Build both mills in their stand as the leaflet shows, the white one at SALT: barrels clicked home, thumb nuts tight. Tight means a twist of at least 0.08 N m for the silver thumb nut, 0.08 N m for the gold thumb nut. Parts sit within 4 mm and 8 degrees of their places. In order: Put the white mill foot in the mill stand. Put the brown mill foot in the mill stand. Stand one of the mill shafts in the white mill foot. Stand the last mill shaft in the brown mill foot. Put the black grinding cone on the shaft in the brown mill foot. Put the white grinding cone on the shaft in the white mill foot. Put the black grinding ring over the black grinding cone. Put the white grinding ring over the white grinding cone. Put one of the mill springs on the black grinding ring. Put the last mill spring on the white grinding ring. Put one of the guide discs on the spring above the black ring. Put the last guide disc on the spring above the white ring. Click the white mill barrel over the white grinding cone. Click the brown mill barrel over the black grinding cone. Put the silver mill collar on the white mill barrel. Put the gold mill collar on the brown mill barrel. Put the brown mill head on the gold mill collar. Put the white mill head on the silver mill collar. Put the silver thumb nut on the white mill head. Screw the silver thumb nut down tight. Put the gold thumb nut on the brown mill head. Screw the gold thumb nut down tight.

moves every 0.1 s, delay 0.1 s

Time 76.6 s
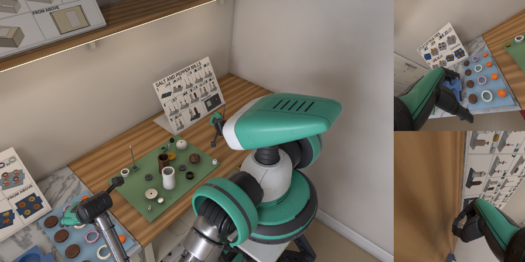C541 R530749557554557562425500566007t516530624i516559625m506545562r490543556l478542551e603690515 L412696368499600500588501453096t515512623i521394624m504394625r487393622l472396602e469713316

R500506500
R500504500
R500504499
hold
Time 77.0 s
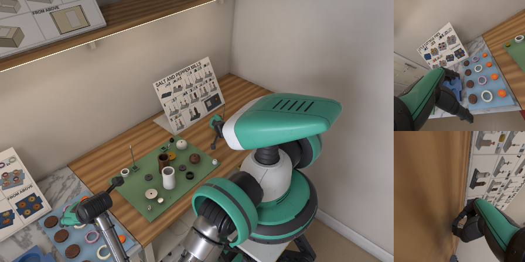C541 R530753557554558562425500566007t516530624i516559625m506545562r490543556l478542551e602692514 L412696368499600500588501453096t515512623i521394624m504394625r487393622l472396602e469713316

R500501500
Rt502517494i503483493
Rt503521493i504480492
Rt503524491i504477490
Rt504527490i505474488
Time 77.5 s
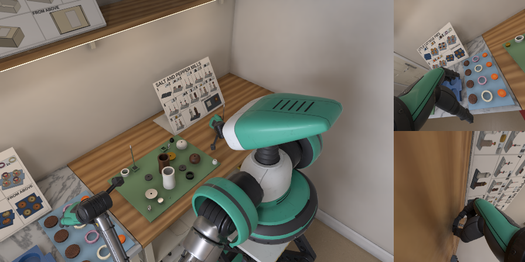C541 R530753557554557562425500566007t516530624i517559625m506545562r490543556l478542551e601692514 L412696368499600500588501453096t515512623i521394624m504394625r487393622l472396602e469713316

Rt503521492i502478490
Rt501507498i499492497
R500500500t500499500i501501500
Rt500499500i501502500
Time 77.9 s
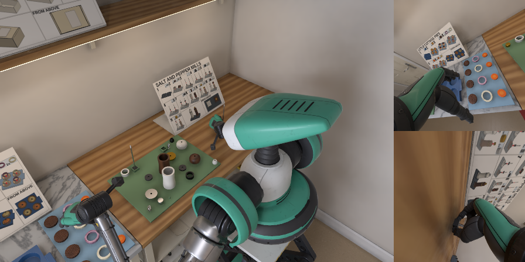C541 R530753556554557562425500566008t515529624i516559625m506545562r490543556l478542551e601692514 L412696368499600500588501453096t515512623i521394624m504394625r487393622l472396602e469713316

Rt500499500i501502500
Rt500498500i501502500
R500499500t501494500i501508500m500500502r500499501l500499501
R498498498t500493500i500511500m500499506r500500503l501498503
R495498495t500496500i499512500r500498506l501498505
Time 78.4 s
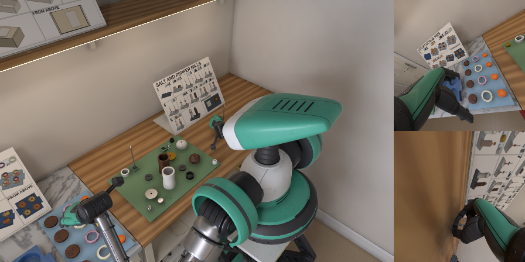C541 R530753556554558562425500566013t515526624i517563625m506545563r490543556l478541551e602692514 L412696368499600500588501453096t515512623i521394624m504394625r487393622l472396602e469713316

R492496491i498505500m500500506r500499503l500499503e492498502
R489495487i499500500m500500506r500497504l500500502
R487493485r500498504l500500502
R487494485i500498500m500499503
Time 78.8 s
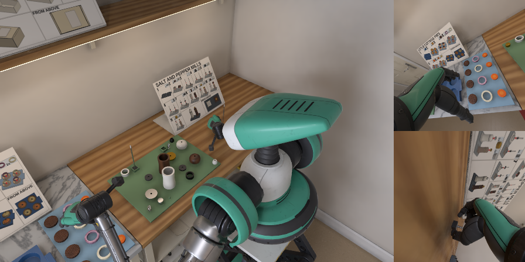C541 R527752553554558562425500566022t515522624i515573625m506544571r490541561l478539555e599691515 L412696368499600500588501453096t515512623i521394624m504394625r487393622l472396602e469713316

R492496491m500500502
Rr500501501l500500502
Rr500501501
hold
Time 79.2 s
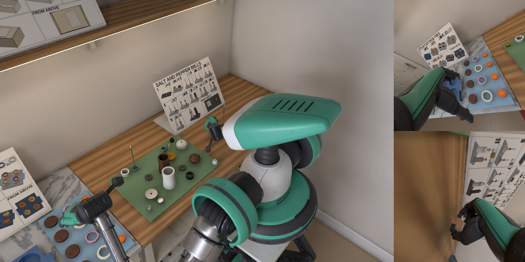C541 R524750549554558562425500566021t515522624i516571625m506544574r490540565l478539558e596692515 L412696368499600500588501453096t515512623i521394624m504394625r487393622l472396602e469713316

R500498500l501500501
R500488499
R500475500
R500461500
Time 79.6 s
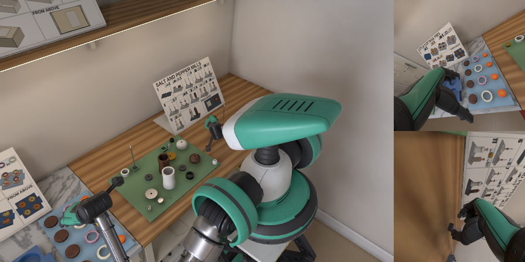C541 R524747549554558562425500566021t515522624i516571625m506544574r490540566l479539559e596692515 L412696368499600500588501453096t515512623i521394624m504394625r487393622l472396602e469713316

R500451500e508482502
R501445501498501501500e509479502
R503444503496502503500e511479501
R505448505492503507500
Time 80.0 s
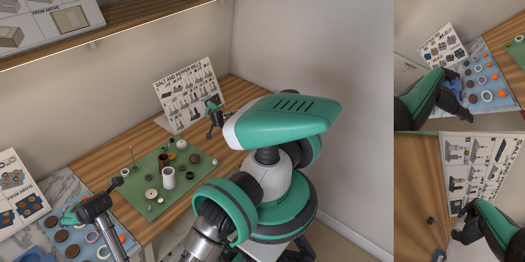C541 R524727549553559561425500566021t515522624i516571625m506544574r490540566l479539559e599685516 L412696368499600500588501453096t515512623i521394624m504394625r487393622l472396602e469713316

R508453507489504510500
R509466508488505511500
R510477508488505512500
R510486508487505513500
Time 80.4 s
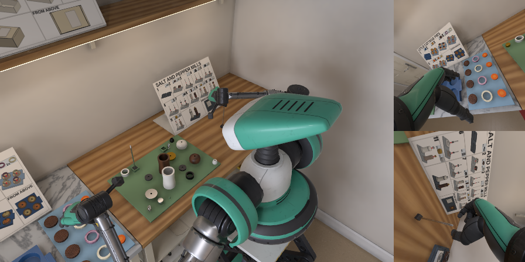C541 R527710551547575547429500570021t515522624i516571625m506544574r490540566l479539559e606678515 L412696368499600500588501453096t515512623i521394624m504394625r487393622l472396602e469713316

R510489508487506513500
R510492508488505513500
R510494509489505514500
R511497508489505514500
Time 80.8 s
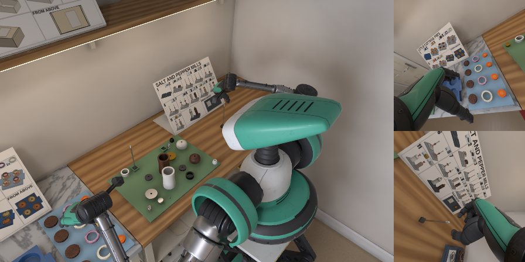C541 R531706554534589530434500575021t515522624i516571625m506544574r490540566l479539559e613677513 L412696368499600500588501453096t515512623i521394624m504394625r487393622l472396602e469713316

R511498508488505514500
R511501508489505514500
R511503508489505514500
R511505508490505515500
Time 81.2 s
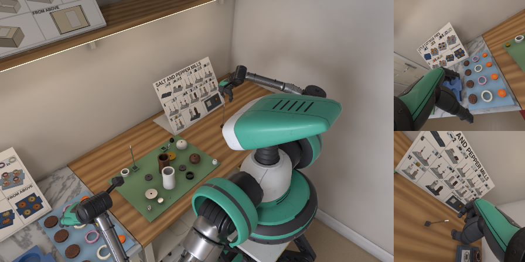C541 R534707557516598512440500580021t515522624i516571625m506544574r490540566l479539559e621676509 L412696368499600500588501453096t515512623i521394624m504394625r487393622l472396602e469713316

R511507508490505515500
R512510508490506515500
R511512507490505515500
R511513507491505515500
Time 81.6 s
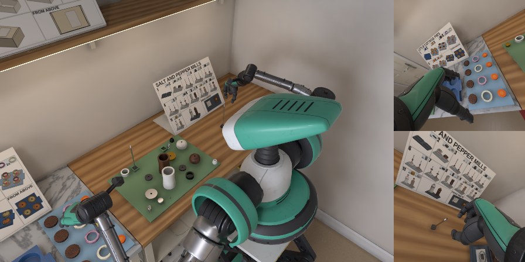C541 R538709559498600498445500584021t515522624i516571625m506544574r490540566l479539559e629676505 L412696368499600500588501453096t515512623i521394624m504394625r487393622l472396602e469713316

R511515507491505516500
R509520506491505516500
R506527505492505515500
R498537500494504513500
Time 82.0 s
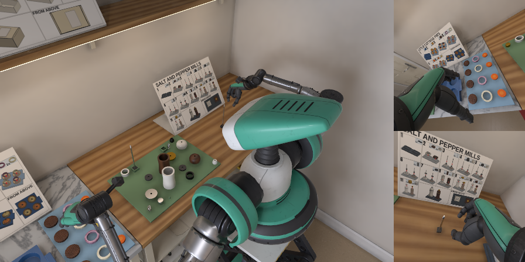C541 R541717562472595485452500588021t515522624i516571625m506544574r490540566l479539559e636675499 L412696368499600500588501453096t515512623i521394624m504394625r487393622l472396602e469713316

R491544496495503509500
R488539494497502505500
R490527495
R495513497
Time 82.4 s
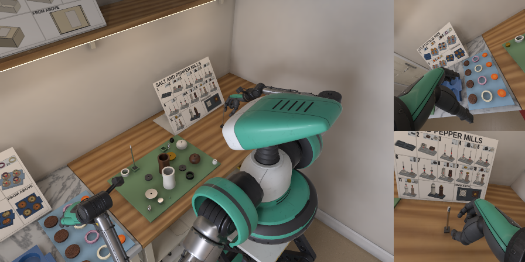C541 R537733560461590480456500590021t515522624i516571625m506544574r490540566l479539559e636676499 L412696368499600500588501453096t515512623i521394624m504394625r487393622l472396602e469713316

R498504498
hold
hold
hold
R496507497t500504500i500497500
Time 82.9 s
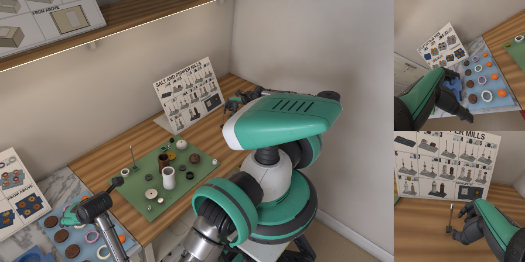C541 R536735560461590480456500590021t515522624i516571625m506544574r490540566l479539559e635676500 L412696368499600500588501453096t515512623i521394624m504394625r487393622l472396602e469713316

R492514495
R491517494i500497500
R493515495t500503500i500497500
R494512496t501512497i501488497m500500497r500500498l500500498
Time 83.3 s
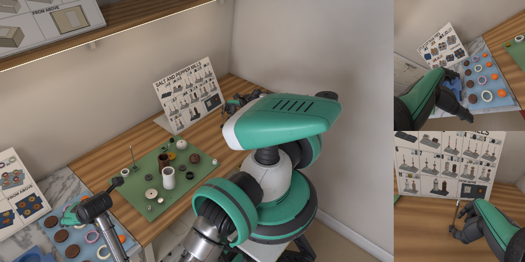C541 R534740558461590480456500590016t515525624i516569625m506544574r490540566l479539559e634677501 L412696368499600500588501453096t515512623i521394624m504394625r487393622l472396602e469713316

R496510497t499500500i499500500m500499500r499500500l500500501
R498506498t500507498i500493498m500500499r500500499l500500499
R499502499t499494502i499505502m500500502r500500501l500500501
Rr500500501
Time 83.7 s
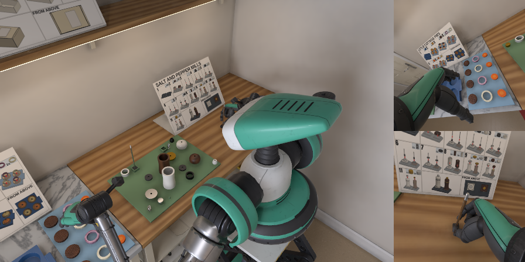C541 R532744557461590480456500590008t515531623i516563624m506543573r490540565l479539559e632679502 L412696368499600500588501453096t515512623i521394624m504394625r487393622l472396602e469713316

hold
hold
Rt500504500i500497500
R500499501t500507500i500494500
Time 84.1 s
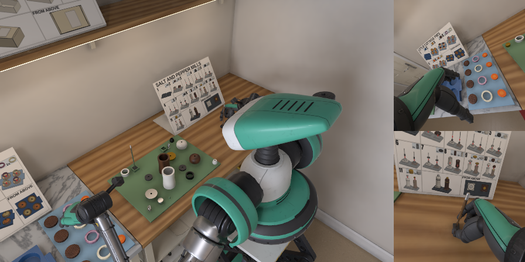C541 R532744557461590480456500590013t515527625i515567626m507544574r490540566l479539559e632679502 L412696368499600500588501453096t515512623i521394624m504394625r487393622l472396602e469713316

hold
Rt500505500i500494500
Rt500505500i501494500
Rt500505500i501494500
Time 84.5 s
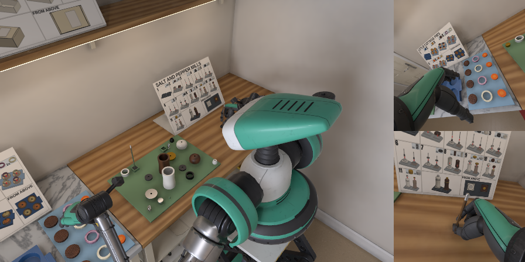C541 R532744557461590480456500590004t515533625i515561626m507544574r490540566l479539559e632679502 L412696368499600500588501453096t515512623i521394624m504394625r487393622l472396602e469713316

Rt500505500i501494500
Rt500505500i501494500
Rt500503499i500496499
Rt501506497i501492496m500500498r500500498l500500498
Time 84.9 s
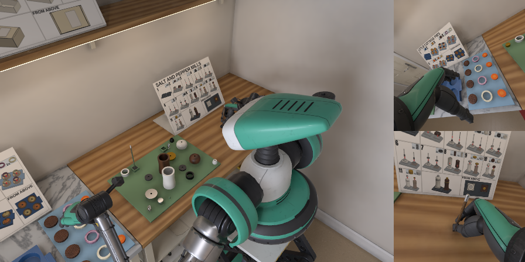C541 R532744557461590480456500590000t515538625i516555627m507544575r490540566l479539559e632679502 L412696368499600500588501453096t515512623i521394624m504394625r487393622l472396602e469713316

Rt501508497i501494497m500500497r500500497
Rt501511497i501492497m500500497r500500497l501500497
Rm500500497r500500497
Rt501509498m500500497r500500497l501501498
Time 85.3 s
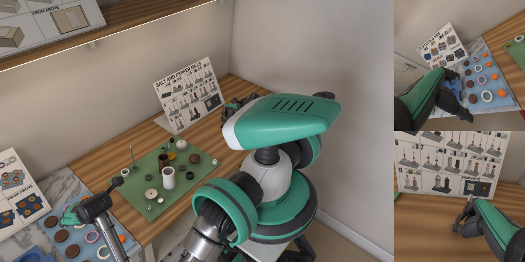C541 R532744557461590480456500590000t515539624i516555626m507544571r490540563l479539557e632679502 L412696368499600500588501453096t515512623i521394624m504394625r487393622l472396602e469713316

Ri501490497m500500497r500500497l500500498
Ri502490497m500500497r500500497l500500498
Rm500500497r500501498l500501498
Rt501507498i501493498l500501499
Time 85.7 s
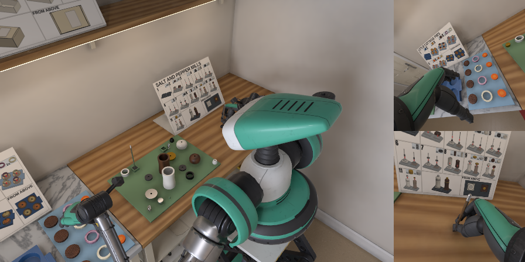C541 R532744557461590480456500590000t515539625i516554626m507544568r490540560l479540554e632679502 L412696368499600500588501453096t515512623i521394624m504394625r487393622l472396602e469713316

Rt500502499i500498499m500500501r500500501l500500501
Rt500499500i499501500m500500502
Rt500499500i500501500
Rt501498500i500502500
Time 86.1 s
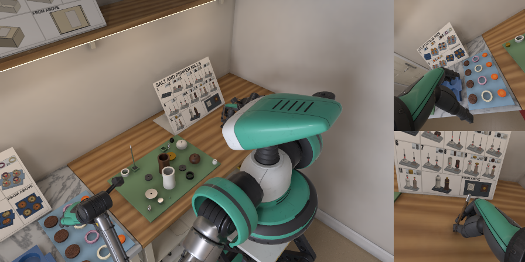C541 R532744557461590480456500590000t514537625i516556626m507544568r490540560l478540555e632679502 L412696368499600500588501453096t515512623i521394624m504394625r487393622l472396602e469713316

Rt501498500i500502500
Rt500495500i499506500m500500501r500500501l500500501
Rt500491499i499510499m500500502r500500502l500500502
Rm500499503
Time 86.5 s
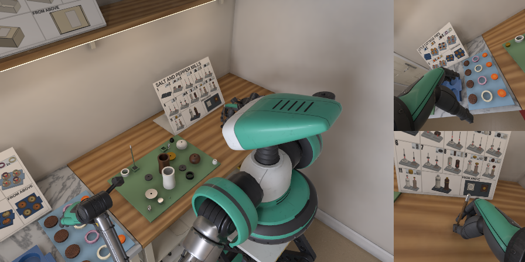C541 R532744557461590480456500590003t515534625i516559626m507544569r490540561l478540555e632679502 L412696368499600500588501453096t515512623i521394624m504394625r487393622l472396602e469713316

Rt500495500m500499503r500500502l500500502
Rm500500502r500500502
Rm500500502r500500502l500500502
Rm500500502r500500502
Rr500500502l501500501
R501500500l501499501
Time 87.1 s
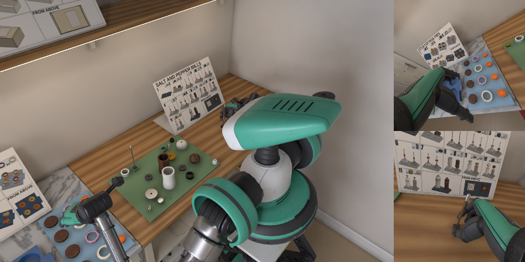C541 R532744557461590480456500590013t515527625i515567625m507543574r490540565l478540559e632679502 L412696368499600500588501453096t515512623i521394624m504394625r487393622l472396602e469713316

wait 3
R502499500
R503499500
hold
hold
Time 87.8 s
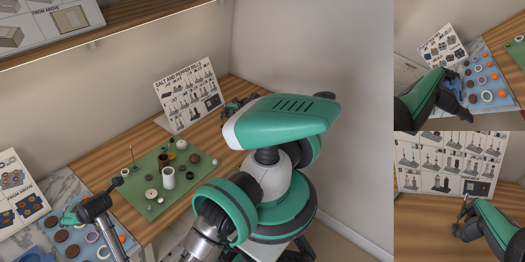C541 R533744557461590480456500590013t515527625i515567625m507543574r490540566l479539559e633678502 L412696368499600500588501453096t515512623i521394624m504394625r487393622l472396602e469713316

hold
hold
R500500500
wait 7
R499500500
hold
hold
hold
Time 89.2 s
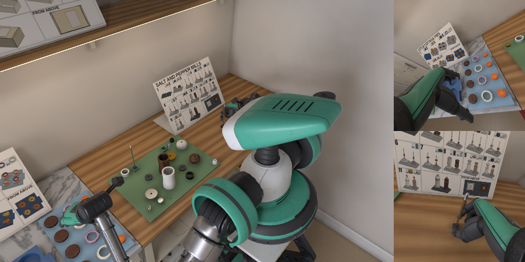C541 R532744557461590480456500590013t515527625i515567625m507543574r490540566l479539559e632678502 L412696368499600500588501453096t515512623i521394624m504394625r487393622l472396602e469713316

hold
Rt500506500i500495500
hold
Rt500506500i500495500
Rt500506500i500495500
Rt500505500i500495500
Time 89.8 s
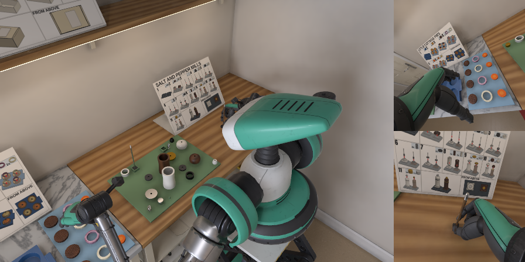C541 R532744557461590480456500590004t515533625i515562625m507543574r490540566l479539559e632678502 L412696368499600500588501453096t515512623i521394624m504394625r487393622l472396602e469713316

Rt500506500i500495500
Rt500506500i501494500
Rt500506500i501494500
Rt501504498i501496498
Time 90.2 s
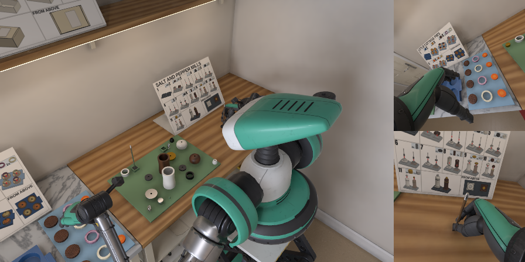C541 R532744557461590480456500590000t515539625i516557626m507543574r490540566l479539559e632678502 L412696368499600500588501453096t515512623i521394624m504394625r487393622l472396602e469713316

R500500499t501509496i501492496m500500498r500501498l500501498
Rm500500497r500500497l501500497
Rt501510497i501492497m500500497l501500497
Rt501509498m500500497r500500497l500500498
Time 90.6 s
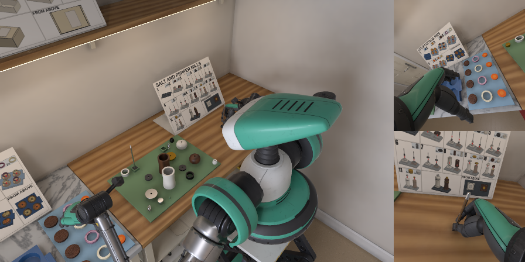C541 R532744557461590480456500590000t515540624i516556625m507543572r490540564l479539557e633678502 L412696368499600500588501453096t515512623i521394624m504394625r487393622l472396602e469713316

Rm500500497r500500497l500500498
hold
Rm500500497r500500497l500501498
hold
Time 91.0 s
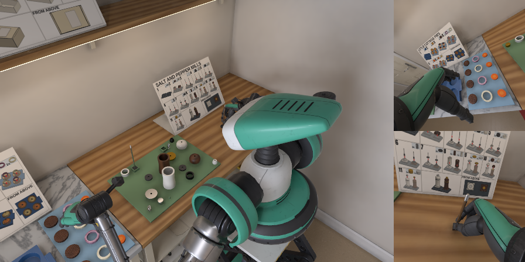C541 R532744557461590480456500590000t515540625i516556625m507543568r491540560l479540554e633678502 L412696368499600500588501453096t515512623i521394624m504394625r487393622l472396602e469713316

Rm500500497r499501498l500501498
hold
hold
Rm500501499r500501499l500501499
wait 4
R500497500
R500493500
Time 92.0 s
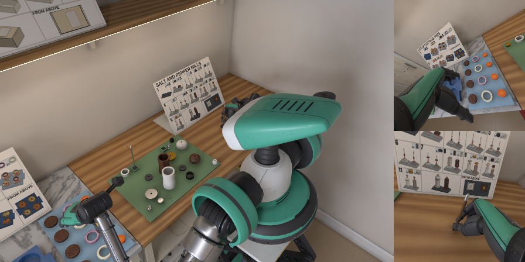C541 R532744557461590480456500590000t515540625i516556625m507544565r490542557l478542552e633678502 L412696368499600500588501453096t515512623i521394624m504394625r487393622l472396602e469713316

R500489500
R500486500
R500485500
R500487500
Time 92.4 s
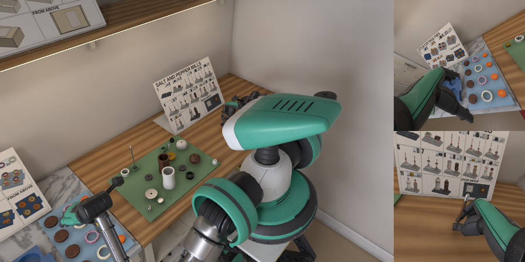C541 R532740557461590481456500590000t515540625i516556625m507544565r490542557l478542552e633678501 L412696368499600500588501453096t515512623i521394624m504394625r487393622l472396602e469713316

R500491500
hold
hold
hold
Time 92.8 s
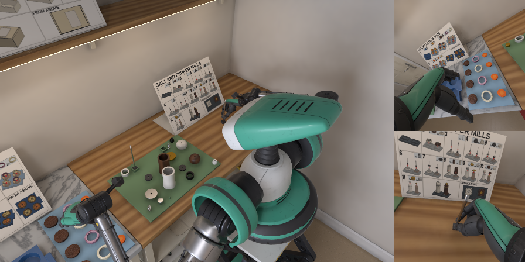C541 R532737557461590480456500590000t515540625i516556625m507544565r490542557l478542552e634677501 L412696368499600500588501453096t515512623i521394624m504394625r487393622l472396602e469713316

R506498508500499500500
R513496517500498500500
R523494527500497500500
R531493533500496500500
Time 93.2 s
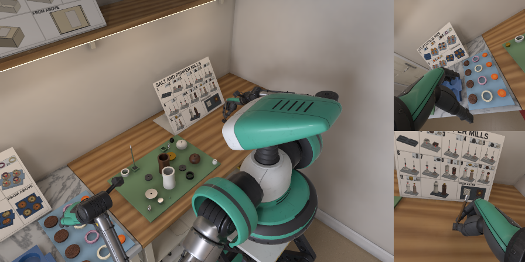C541 R535736560461590480454500589000t515540625i516556625m507544565r490542557l478542552e634677501 L412696368499600500588501453096t515512623i521394624m504394625r487393622l472396602e469713316

R536492536500496499500
R538492534500495499500
R540493531500495499500
R543494528500496499500
